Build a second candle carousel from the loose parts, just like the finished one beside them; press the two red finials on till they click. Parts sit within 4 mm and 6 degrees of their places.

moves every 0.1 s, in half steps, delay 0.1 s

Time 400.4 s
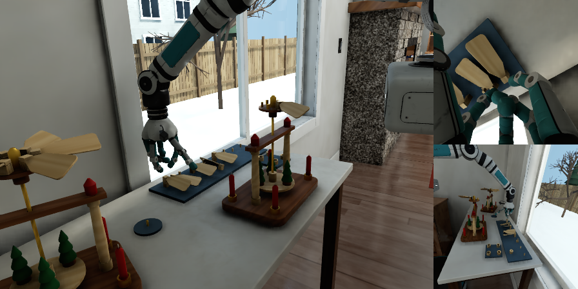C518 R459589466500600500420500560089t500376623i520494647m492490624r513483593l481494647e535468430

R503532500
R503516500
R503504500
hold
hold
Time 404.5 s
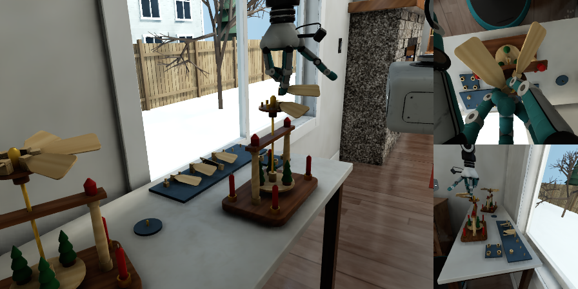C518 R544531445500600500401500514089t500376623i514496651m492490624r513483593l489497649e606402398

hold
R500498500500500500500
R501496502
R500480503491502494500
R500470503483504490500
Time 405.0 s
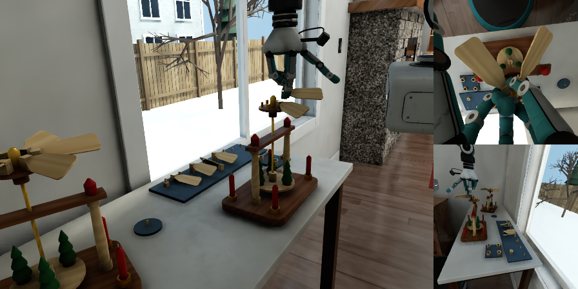C518 R545532445501600500401501513089t500376623i514496651m492490624r513483593l489497649e606402399

R500498503487504492500
R500532503494502495500
R501538502
R501526502
R503520500
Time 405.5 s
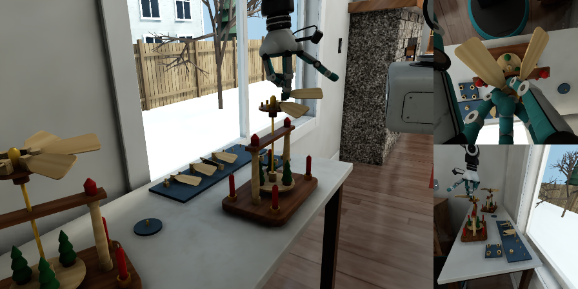C518 R545534445507599491401509514089t500376623i514496651m492490624r513483593l489497649e600403404

R503518500
R503510500
hold
hold
hold
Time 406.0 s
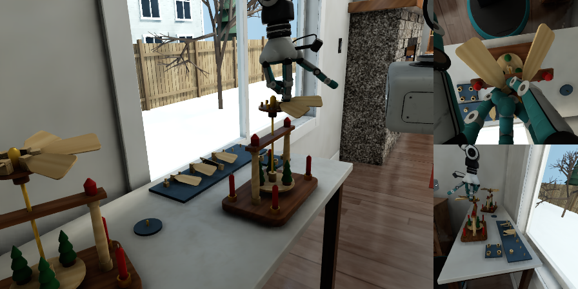C518 R545538445507599491401508514089t500376623i514496651m492490624r513483593l489497649e597404406

Ri506496501l493498501
hold
Ri506495501
Ri507497500l495498500
Ri507498500
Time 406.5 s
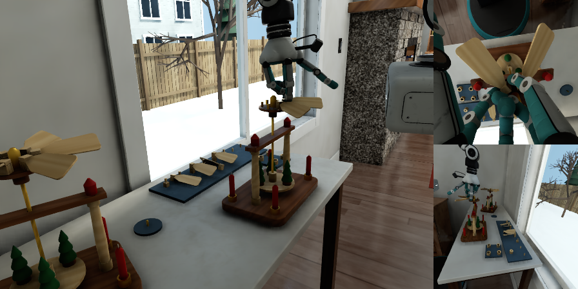C518 R545538445507599491401508514089t500376623i519492652m492490624r513483593l483495650e597404406

Ri507499500
Ri502501499l499499499
Ri499502498l500499498
Ri497502497
Ri496501497
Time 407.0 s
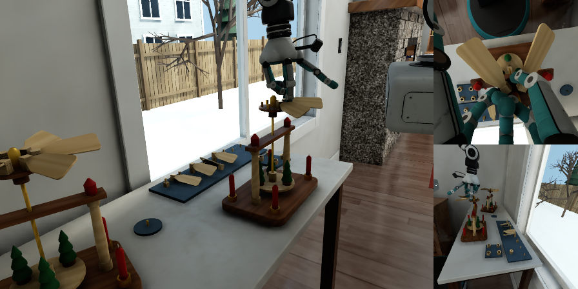C518 R545538445507599491401508514089t500376623i524492650m492490624r513483593l481494648e597404406

Ri496501497
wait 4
R502500499
hold
hold
hold
R501480504498502501500
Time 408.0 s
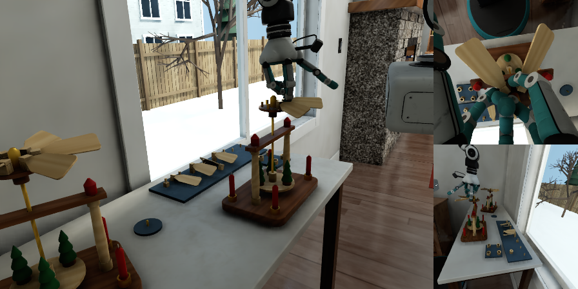C518 R545538445507599491401508514089t500376623i519494647m492490624r513483593l481494647e597404406

R500464507
R500470517501506502500
R493486532503512500500
R481498563503518500500
R471508590504524502500
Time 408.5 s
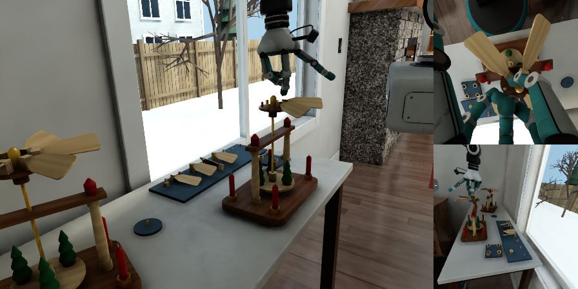C518 R543532450506599492403507521089t500376623i519494647m492490624r513483593l481494647e599404405

R458522599503526500500
R448534596502522499500
R441546589502518499500
R436552582503514500500
R436556580504514499500
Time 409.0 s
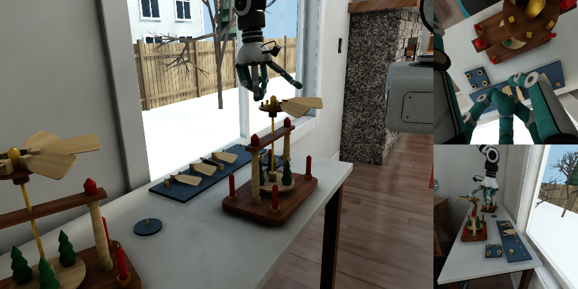C518 R529541476505600492409508541089t500376623i519494647m492490624r513483593l481494647e583412423

R438558579504514499500
R440560577503514500500
R442562578504516502500
R444568577508514504500
R448574572508512504500
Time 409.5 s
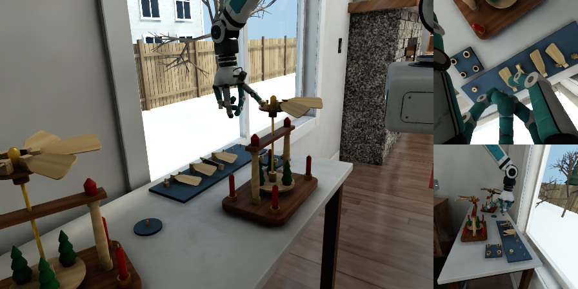C518 R512558498504600494416507554089t500376623i519494647m492490624r513483593l481494647e567432442

R449582563508510504500
R451590555509508506500
R455596547507504507500
R462592537505502504500
R478558521
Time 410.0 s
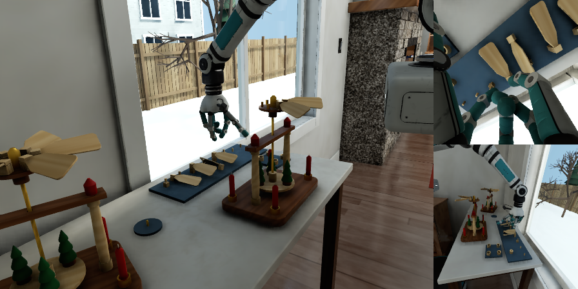C518 R499583514501600499420501560089t500376623i519494647m492490624r513483593l481494647e556457454

R492518506502500503500
hold
hold
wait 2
R500498497
R500498497
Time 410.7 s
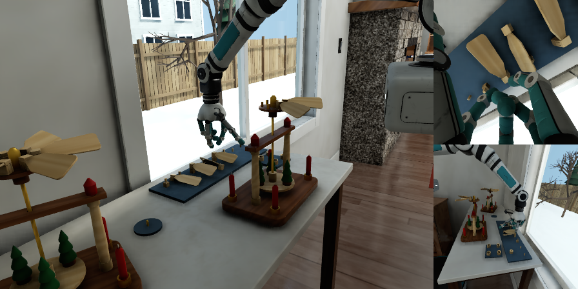C518 R497588516499600500420500560089t500376623i519494647m492490624r513483593l481494647e554465455

hold
hold
R500518500499500498500
R500538500498500497500
R500544497
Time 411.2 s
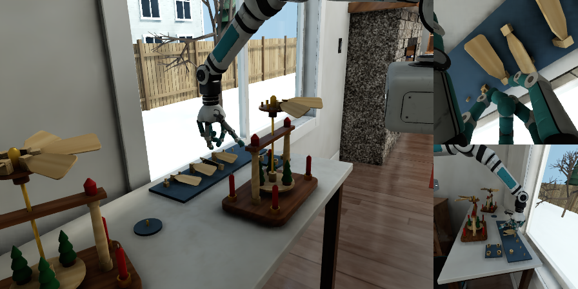C518 R496591516501600499420501560089t500376623i519494647m492490624r513483593l481494647e554467456

R500532497
R502516499
hold
R502498499
hold
Ri493502500l507502500
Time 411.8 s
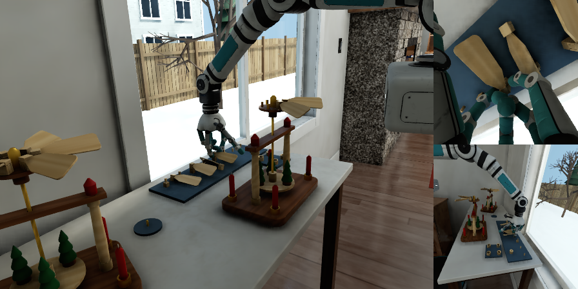C518 R496597516501600499420501560089t500376623i519494647m492490624r513483593l481494647e552474457

hold
Ri493502500l507502500
Ri493502499l507503499
Ri493502499
Ri493502499l507503499
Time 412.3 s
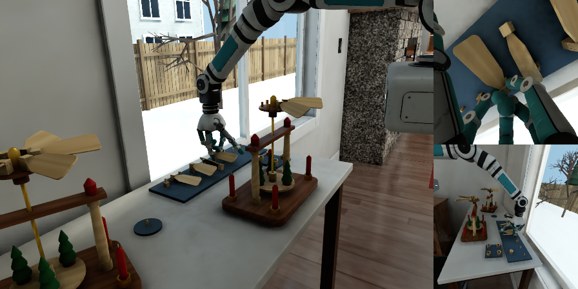C518 R496597516501600499420501560089t500376623i513496648m492490624r513483593l486496649e552473457

hold
Ri492502499l508502498
Ri490502497
Ri486502494
hold
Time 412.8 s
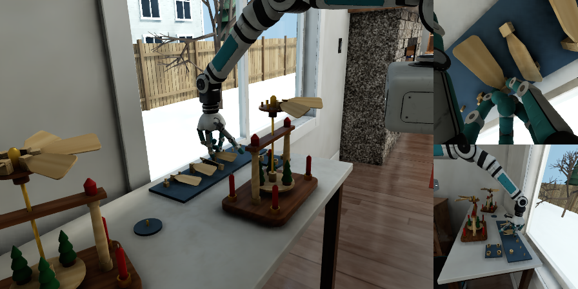C518 R496596515501600499420501560089t500376623i512497650m492490624r513483593l486497651e552473457

hold
hold
R503482500
R503462500
R505450494500488500500
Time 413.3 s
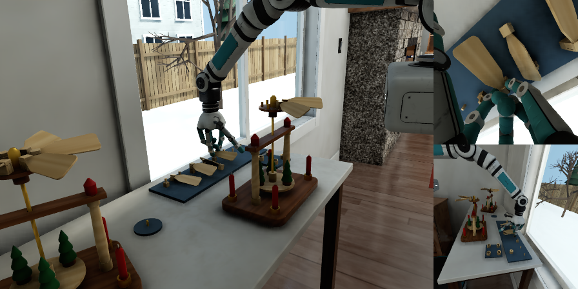C518 R496594515501600499420502560089t500376623i510497650m492490624r513483593l485497651e553472456

R512450486502470499500
R518444477502450499500
R522438469500434500500
R524436465499428498500
R527438461499428498500
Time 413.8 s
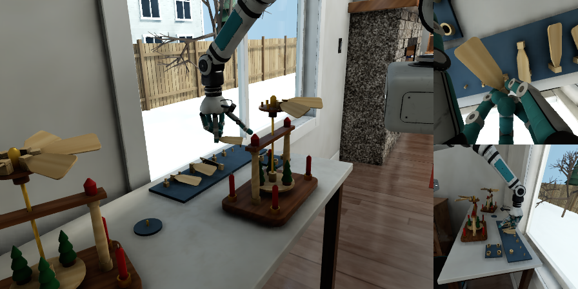C518 R500579510501600500402501522089t500376623i510497649m492490624r513483593l485498651e556456453

R527440459499426498500
R530440456500426497500
R532438452502426499500
R534436448500428500500
R540434442499428498500
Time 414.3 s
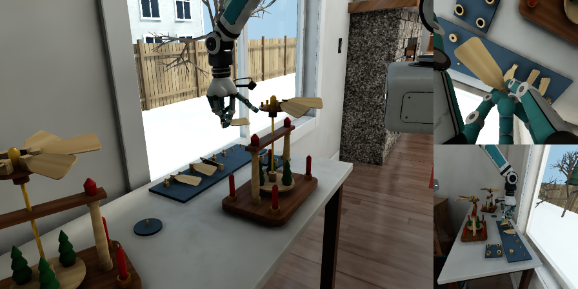C518 R507564500502600502408502460089t500376623i510497649m492490624r513483593l485498651e562437443

R542432438499426498500
R544428434499426498500
R546426430500426500500
R547430425500426500500
R548434419499428498500
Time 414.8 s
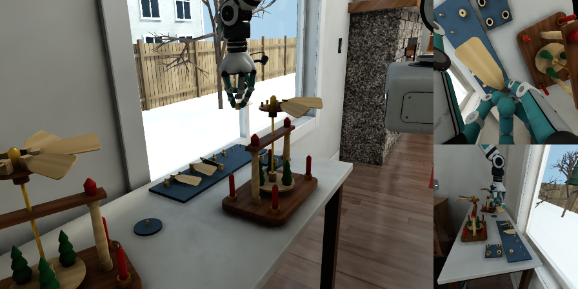C518 R520544480500600504463503407089t500376623i510497649m492490624r513483593l485498651e576417427

R549444414499428498500
R551456410500426500500
R552472407500426500500
R548486412500434500500
R531496446499460498500
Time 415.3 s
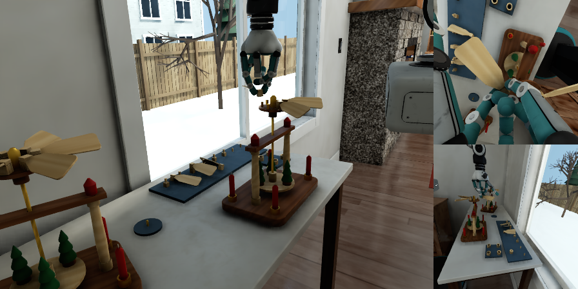C518 R533532456497600504531504405089t500376623i510497649m492490624r513483593l485498651e595405407

R511500485499486498500
hold
R500500503
hold
hold
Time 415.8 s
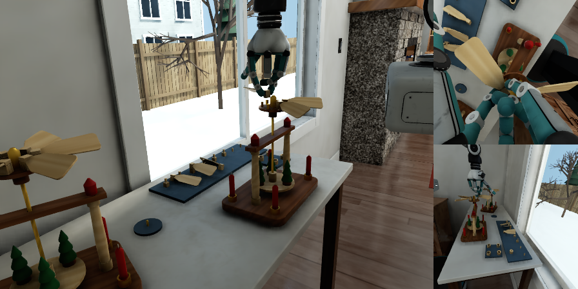C518 R536532451498600503542504409089t500376623i510497649m492490624r513483593l485498651e600403403

R503498500
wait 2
R507502503500502510500
R510506503503502518500
R510510503502502513500
R504516502
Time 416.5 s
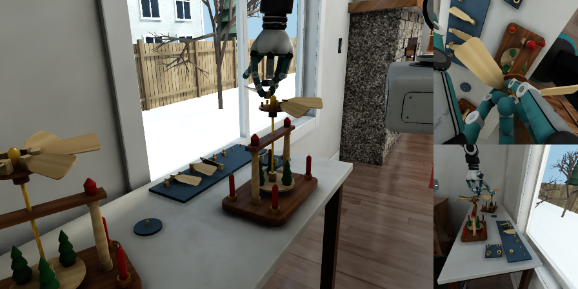C518 R537533452490599504540508409089t500376623i510497649m492490624r513483593l485498651e602403402

R501520502
R500518500
R500510500
hold
hold
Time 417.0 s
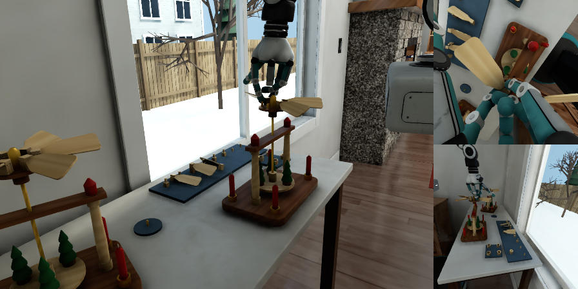C518 R536537452489599504540508409089t500376623i510497649m492490624r513483593l485498651e600403404

R503498500
Ri507498501l494494501
Rl495492501
Rl495491501
Ri507498500l494496500
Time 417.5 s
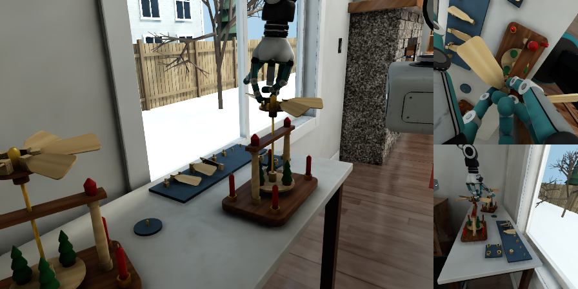C518 R536537452489599504540508409089t500376623i514496650m492490624r513483593l481492652e600403404

Ri507497500l493500500
Rl493502500
Ri502499499l498502499
Ri500500498l501502498
Ri499500498l503501498
Ri499500498l503501497
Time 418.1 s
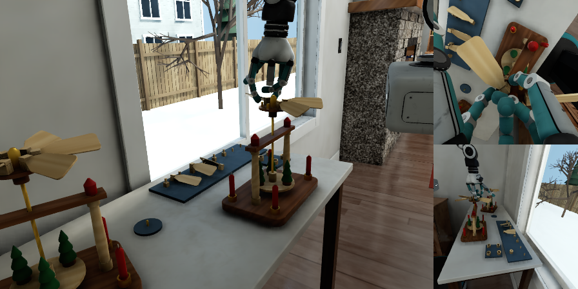C518 R536537452489599504540508409089t500376623i520494648m492490624r513483593l476492650e600403404

Rl504501497
Rl504501497
hold
R503496500l501501499
R501480502
R499464506500504500500
R491464521498518501500
R481474538496532501500
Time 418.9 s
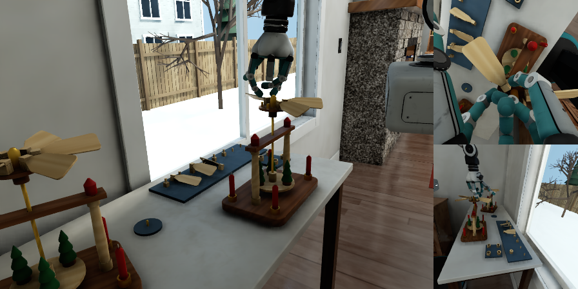C518 R536533453489599504539508408089t500376623i519494647m492490624r513483593l481494647e602403402

R466480559492550499500
R455482574492564499500
R447492577492570499500
R442504573494572499500
R437522567497572502500
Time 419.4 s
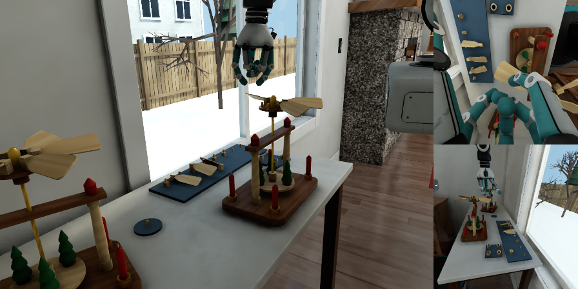C518 R526528468492600502490501400089t500376623i519494647m492490624r513483593l481494647e592406412

R431538559498572504500
R432554549497572502500
R433566540497572502500
R437574532496572501500
R441576525494572499500
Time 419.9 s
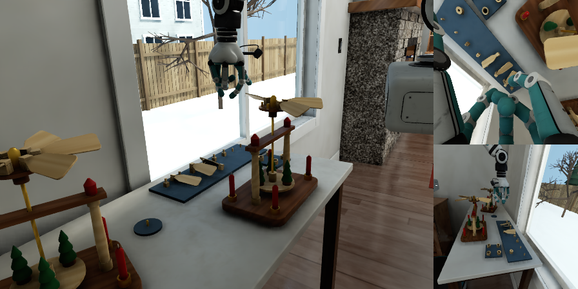C518 R507540484493600503429497429089t500376623i519494647m492490624r513483593l481494647e574418427

R444578518496572498500
R449580514496572498500
R452580512496572498500
R453578509497572500500
R456578507497572500500
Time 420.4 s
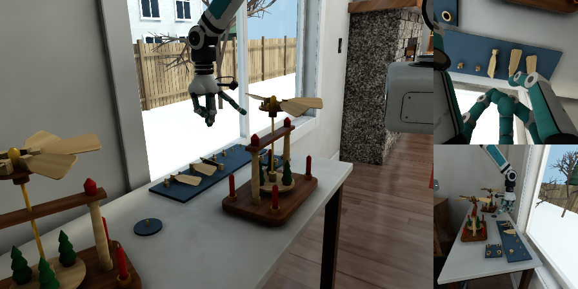C518 R491563489498600501400498491089t500376623i519494647m492490624r513483593l481494647e556438438

R459580507499574498500
R459584507500574500500
R462580505500566500500
R478550503500540500500
R494514502501514502500
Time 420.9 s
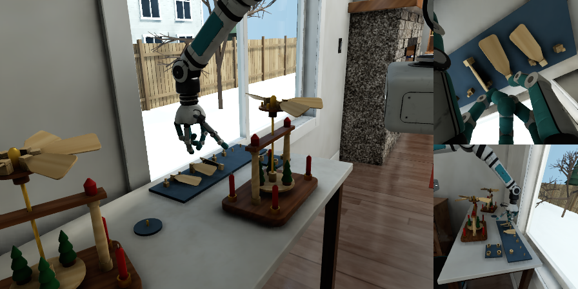C518 R479585491501600500417501555089t500376623i519494647m492490624r513483593l481494647e545461443

R502496499
hold
R502502499
R500520500497500500500
R500538500494502499500
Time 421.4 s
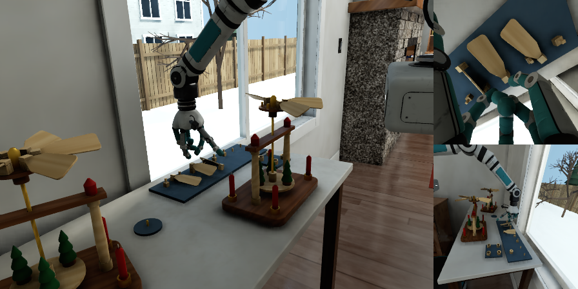C518 R478588491500600501420500560089t500376623i519494647m492490624r513483593l481494647e544463443

R501542502
R503534500
R503518498
R502502499
hold
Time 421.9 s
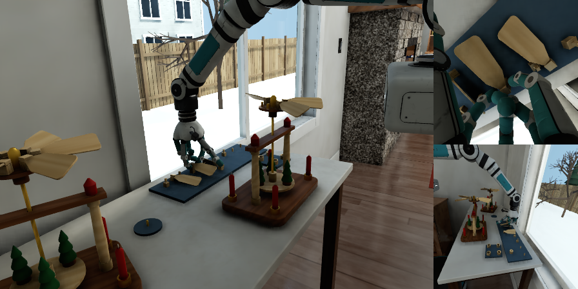C518 R478597491501600498421502561089t500376623i519494647m492490624r513483593l481494647e542471445

hold
Ri493502500l507502500
hold
Ri493502500l507502500
Ri493502499l507502499
Ri493502499l507502499
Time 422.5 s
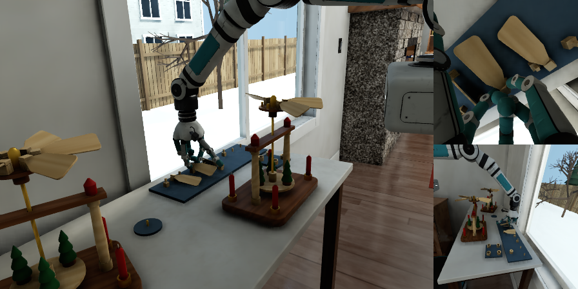C518 R478597491501600498421502561089t500376623i514495647m492490624r513483593l486496647e542471445

Ri493502499l507502499
Rl507501499
Ri492502498l508501498
Ri489502496l510501496
Ri486502493
